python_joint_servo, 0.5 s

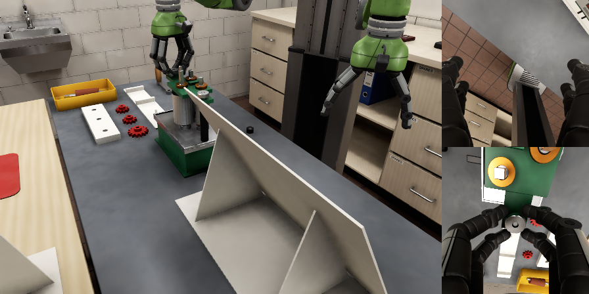R joints -6 -8 74 48 117 152 132, 518 -153 1060, 0 0 -100, 99 -17 0, 15, tips 19 -16 146, 18 15 146, -18 15 147, -18 -15 146. L joints 20 -19 78 57 111 159 -161, 455 337 1059, 0 0 -100, 32 -95 0, 126, tips 18 74 147, 18 -74 147, -18 -74 147, -18 74 147. Torso joints 835. Base. Camera 1094 508 1345, -65 -56 -52, -65 76 -1
right.servo_j([-0.100, -0.143, 1.295, 0.844, 2.037, 2.649, 2.308])
right.gripper.move(0.015)
right.move_thumb(0.019, -0.016, 0.146)
right.move_index(0.018, 0.015, 0.146)
right.move_middle(-0.018, 0.015, 0.147)
right.move_ring(-0.018, -0.015, 0.146)
left.servo_j([0.357, -0.325, 1.358, 1.003, 1.930, 2.771, -2.815])
left.gripper.move(0.126)
left.move_thumb(0.018, 0.074, 0.147)
left.move_index(0.018, -0.074, 0.147)
left.move_middle(-0.018, -0.074, 0.147)
left.move_ring(-0.018, 0.074, 0.147)
torso.move(0.835)
base.move(0.000, 0.000, 0.000)

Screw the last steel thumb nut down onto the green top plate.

right.servo_j([-0.099, -0.195, 1.460, 0.661, 2.165, 2.490, 1.329])
right.move_middle(-0.018, 0.016, 0.147)
